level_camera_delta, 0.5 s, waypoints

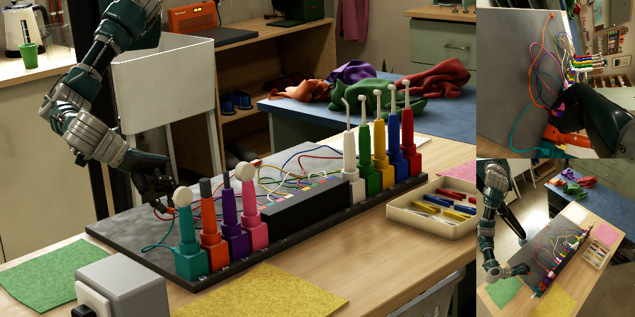R -201 607 1425, 37 84 -40, 75 0 67, 0, tips 14 37 124, 19 58 125, 7 45 63, -10 43 55, -22 42 51. Base. Camera 710, -3 34 94, 100 8 0

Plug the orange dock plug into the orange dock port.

R528540466500502501501t505517494i500481492m500500501r500500500l500500500 B500500500
